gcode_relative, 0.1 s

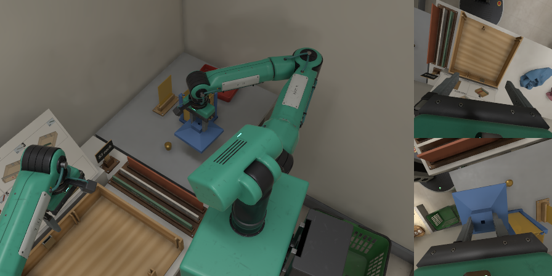R 376 -432 207, 0 -1 -100, 97 -26 1, 43. L 489 109 414, 0 0 -100, 0 100 0, 110. Base. Camera -16 390 1316, 24 -56 -79, -91 -41 1

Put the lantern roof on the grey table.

T1 G91 G1 X-2.4 Y4.7 Z-24.0 A0.0 B0.0 C0.0 S33.4
